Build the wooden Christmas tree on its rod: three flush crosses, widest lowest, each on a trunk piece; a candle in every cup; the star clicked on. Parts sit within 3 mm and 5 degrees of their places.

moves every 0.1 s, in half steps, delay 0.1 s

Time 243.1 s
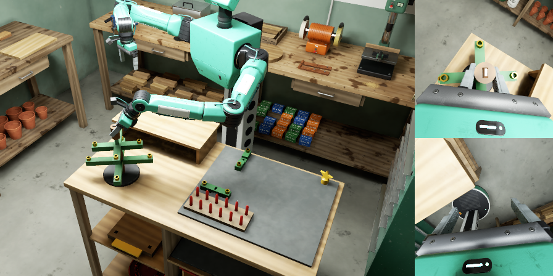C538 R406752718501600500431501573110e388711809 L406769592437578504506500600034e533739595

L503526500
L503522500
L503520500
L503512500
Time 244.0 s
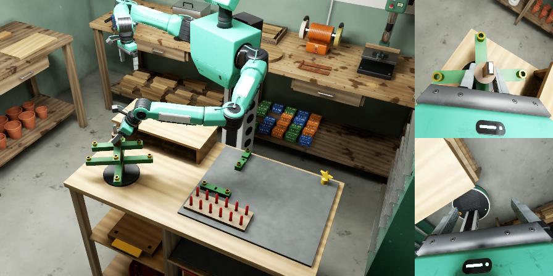C538 R406752718501600500431501573110e388711809 L406775592437578504506500600038e533742595

hold
hold
L512486502
L527468501
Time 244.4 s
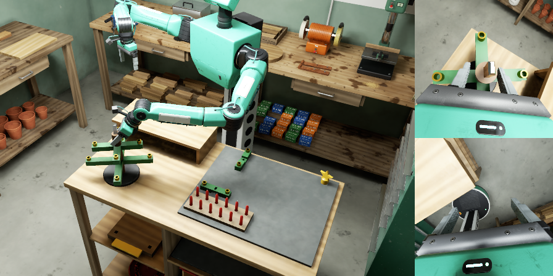C538 R406752718501600500431501573110e388711809 L406775592437578504506500600056e534741595

L547456499501504498500
L564460503500510497500
L576478507500520497500
L582502512499530494500
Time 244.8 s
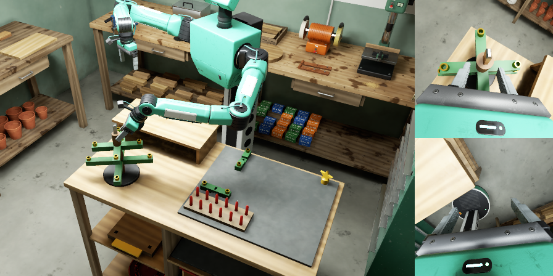C538 R406752718501600500431501573110e388711809 L419768593439579508514500599056e545739591

L587518513499536494500
L588522514499538494500
L590524516498538493500
L592524517498538493500
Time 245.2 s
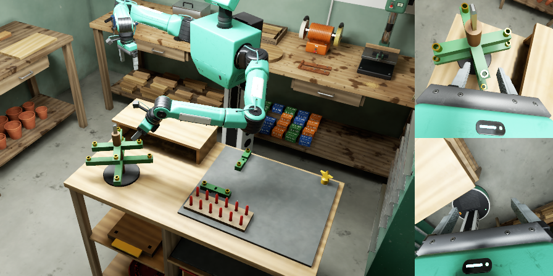C538 R406752717501600500431501573110e388711809 L438772596447581523540500592056e559741589

L592522517498538493500e555504498
L591522514498538493500e554502500
L591522514497538495500e553502501
L591524514495538493500
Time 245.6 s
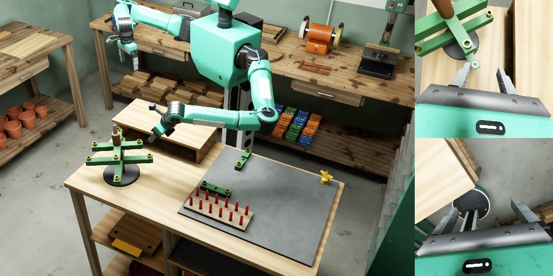C538 R406752718501600500431501573110e388711809 L455776598457584533561500580056e573742589

L591524514495538493500
L590522513497538495500
L590522513495538496500
L591524514494538495500
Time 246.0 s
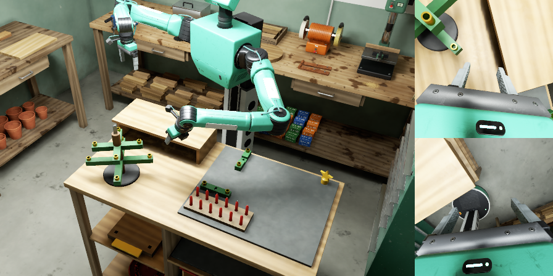C538 R406752717501600500431501573110e388711809 L477782601472587540582500557056e584742591

L592524513494538495500
L591522511495538496500
L589522510494538498500
L589522510494538498500
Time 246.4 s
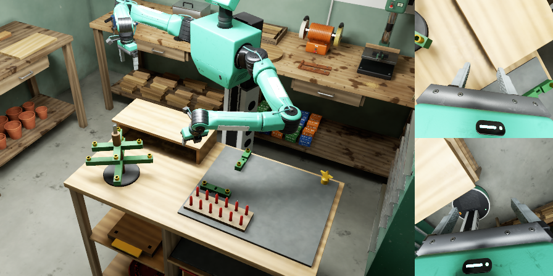C538 R406752717501600500431501573110e388711808 L494787603484589542594500535056e597741593

L590522513494536498500
L590522513493536497500
L589522510491538498500
L588520509493538499500
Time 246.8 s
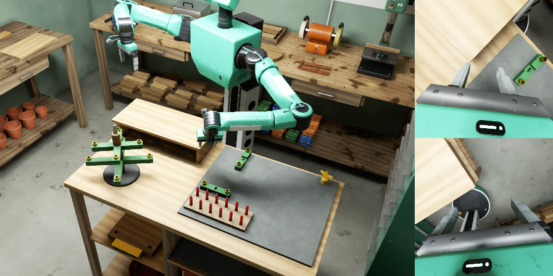C538 R406752717501600500431501573110e388711808 L516792606498592539600500504056e609739598

L588520509494536501500
L589522510493536499500
L589522510493538499500
L588520509494538501500
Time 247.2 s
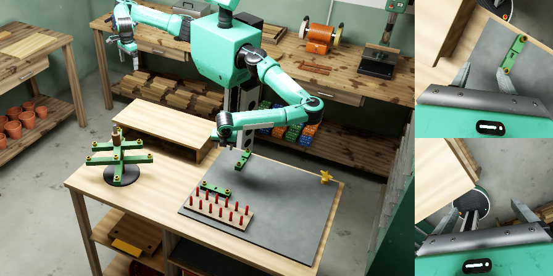C538 R406752717501600500431501573110e388711808 L533797607507594535598500479056e622735604

L579528507494534501500
L566542507494528501500
L545550505496518502500
L522550502
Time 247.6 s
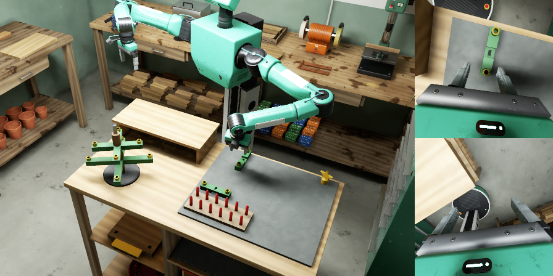C538 R406752717501600500431501573110e388711808 L549806608514595528590500456056e630731610

L506538502500502500500
hold
hold
hold
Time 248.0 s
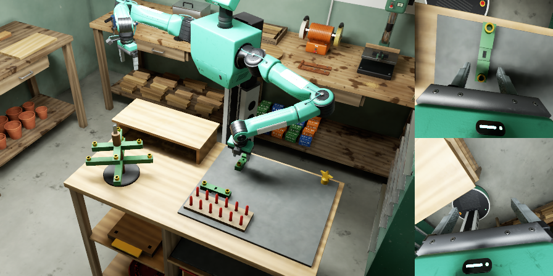C538 R406752717501600500431501573110e388711808 L550811608514595528589500455056e629732609

hold
hold
hold
L497500500
hold
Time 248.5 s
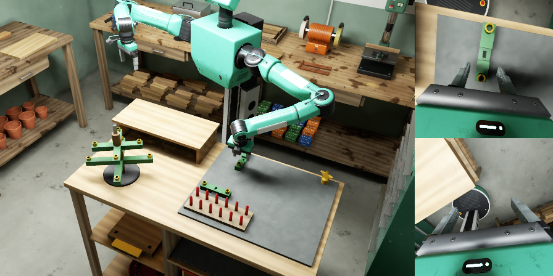C538 R406752717501600500431501573110e388711808 L550811608514595528589500455056e629732609

hold
hold
L502516501
L502534501
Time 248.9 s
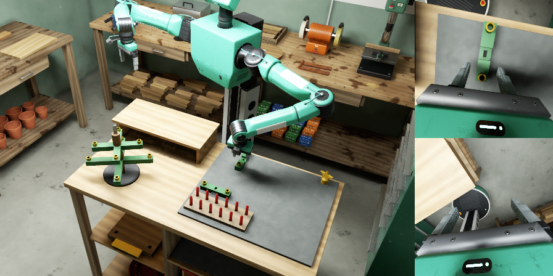C538 R406752717501600500431501573110e388711808 L550813608514595528589500455056e629732609

L500542500
L500540500
L502534501
L502524501
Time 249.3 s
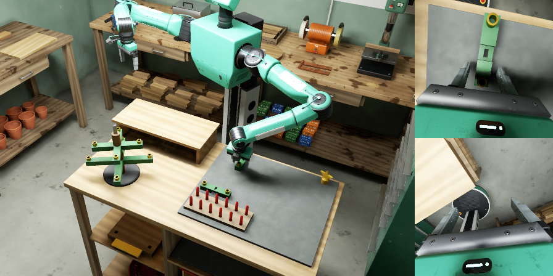C538 R406752717501600500431501573110e388711808 L550822608514595528589500455056e627735608

hold
L500502503
hold
hold
L502498501500500500460
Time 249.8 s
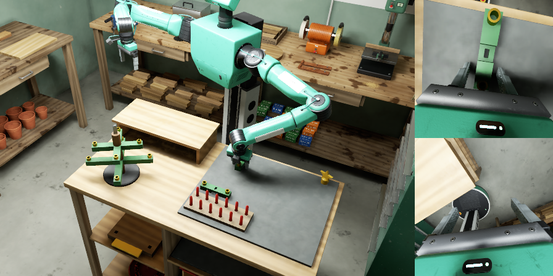C538 R406752717501600500431501573110e388711808 L549823608514595528589500455056e626736607

L502498501500500500460
L502498501500498500460
L502498501500498500470
L502494501
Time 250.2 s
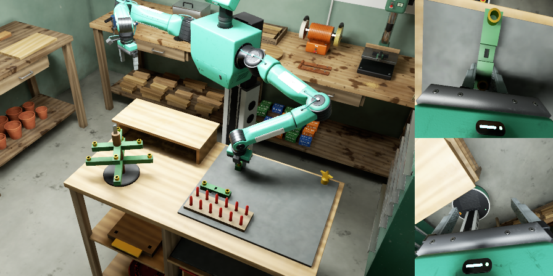C538 R406752717501600500431501573110e388711808 L550823608514595529590500456029e626735607

L500470503
L499440502
L500414503
L500398503
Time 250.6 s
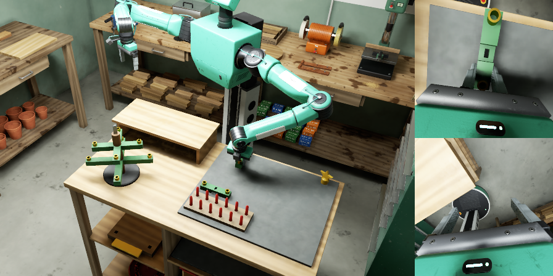C538 R406752717501600500431501573110e388711808 L549812608514595528590500456029e629732609

L496392502500498500500
L489394501500494500500
L470398502501486498500
L450406501501478498500
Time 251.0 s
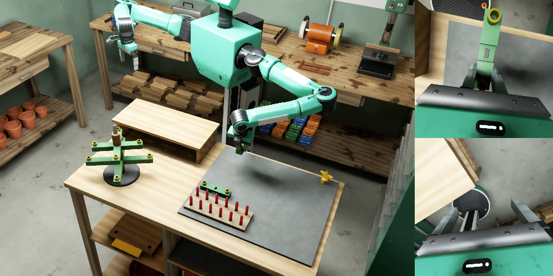C538 R406752717501600500431501573110e388711808 L546789608512595529592500461029e630729610

Re500502497 L435424502501472498500e453512465
L425444501500466500500
L420460500500462500500
L422474502500462500500
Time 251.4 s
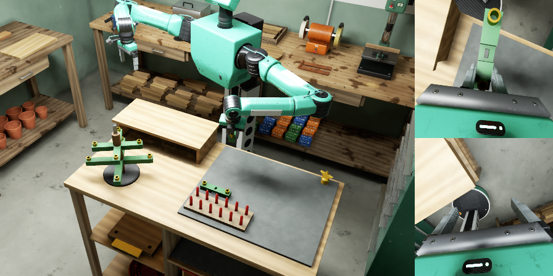C538 R406752717501600500431501573110e388711808 L533777608506595530598500481029e620732603

L420478500500464500500
L420480500502464501500
L420480500502462501500
L423480500500462500500
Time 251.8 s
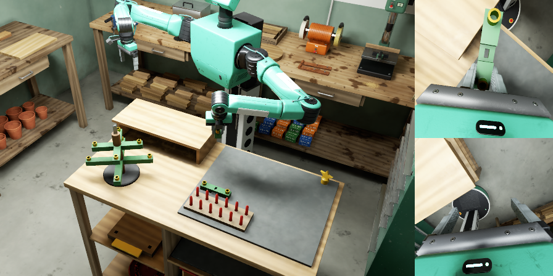C538 R406752717501600500431501573110e388711808 L515773607498595532600499509029e607735596

L422478499499464502500
L420478500499464502500
L423480500500464500500
L422480499500462500500e437494483
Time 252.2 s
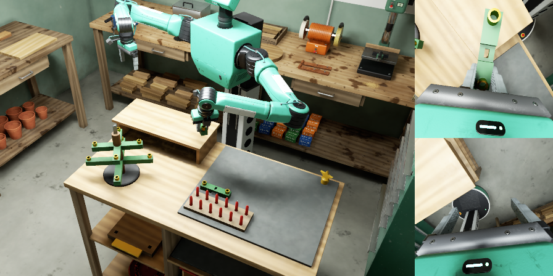C538 R406752717501600500431501573110e388711808 L496768607488595529592499539029e593736592

L422478499499462502500
L424478498499464502500
L424480498500464500500
L423480497500462500500
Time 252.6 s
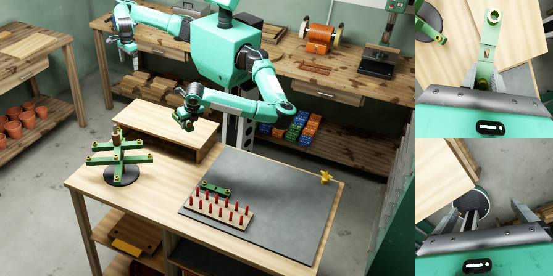C538 R406752717501600500431501573110e388711808 L478764606481595525577499564029e579734589

L422480499499464502500
L423478497499464502500
L424478498499462502500
L424478498499462502500
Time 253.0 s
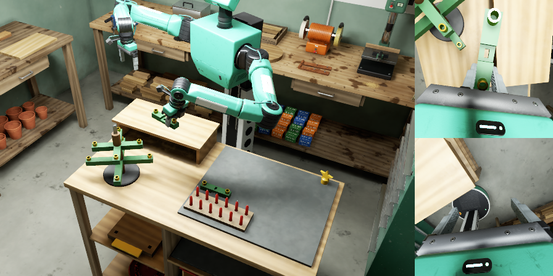C538 R406752717501600500431501573110e388711808 L461760605475595518556499583029e564732588

L426480497500464500500
L424480496500464500500
L424478496499464502500
L424478498499464502500
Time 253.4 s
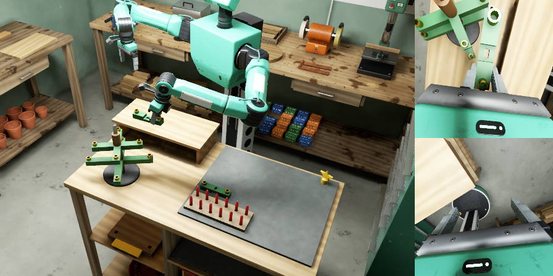C538 R406752717501600500431501573110e388711808 L446756604472595511534499594029e549729590

L426480497499462502500
L427480495499462502500
L428480497499464502500
L431480496499466502500
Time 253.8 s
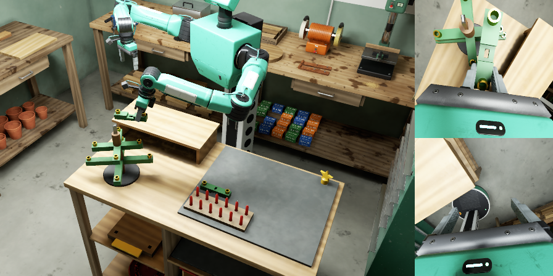C538 R406752718501600500431501573110e388711808 L429752603469595503507499600029e533725594

L446484497500472500500
L463486498499480502500
L484492497499490502500
L498496499
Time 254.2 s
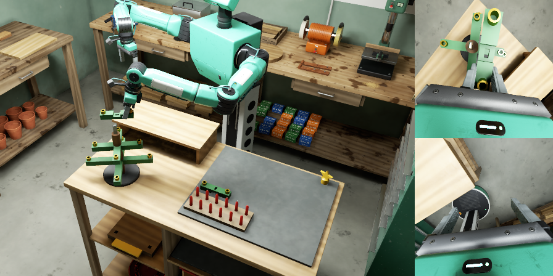C538 R406753718501600500431501573110e388711808 L418750603469595496488500599029e524722598

hold
hold
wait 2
L506498499
hold
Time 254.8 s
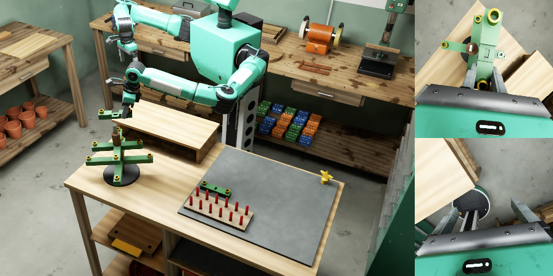C538 R406752718501600500431501573110e388711809 L417750602469595496488500599029e524722598

hold
hold
L502502476
L501506454499502502500
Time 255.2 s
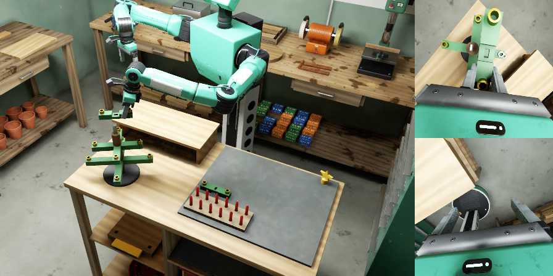C538 R406752718501600500431501573110e388711809 L418750600469595496488500599029e525722598

L501514457
L500522472
L501524486
L502522497
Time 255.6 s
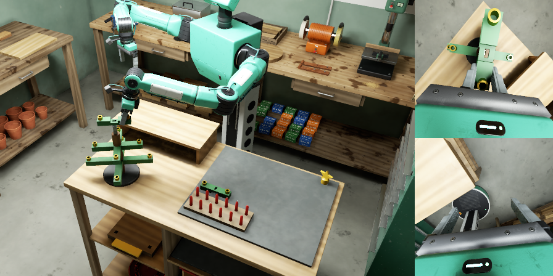C538 R406753717501600500431501573110e388711809 L417755593469595496488500599029e525724598

L504512501
hold
hold
hold
